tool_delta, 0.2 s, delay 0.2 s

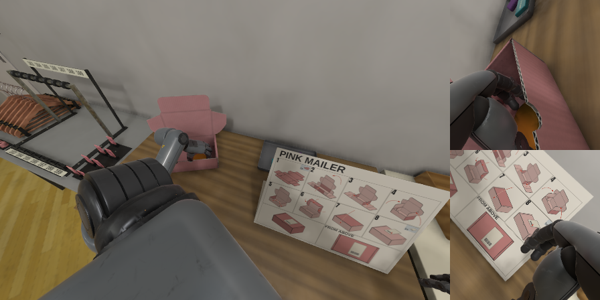R 471 467 -42, 1 98 18, 7 -18 98, 73, tips 17 2 123, 28 92 125, 6 91 125, -17 91 121. L -128 582 472, -6 97 22, -96 0 -29, 78, tips 17 -1 124, 28 -98 124, 6 -93 125, -17 -92 121. Base. Head 49 48. Camera 1383, 0 74 67, 100 0 0

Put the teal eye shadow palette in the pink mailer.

R500500500500500500501t500500500i500500500m500500500r500500500 L483490425500500501498t500501500i500504501m500500500r500499500 E500500
